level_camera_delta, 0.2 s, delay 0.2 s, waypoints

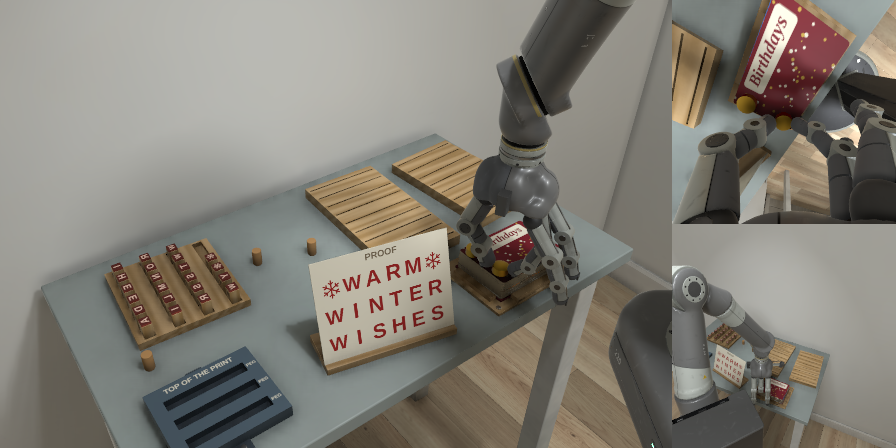R 235 623 736, -1 100 -1, 86 0 -50, 19, tips 0 -23 175, 30 96 176, 0 20 177, -30 95 177. Base. Camera 692, -1 60 80, 100 2 0

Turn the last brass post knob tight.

R499500500500509500481t500508498i500499500m500488496r500500500 B501500500
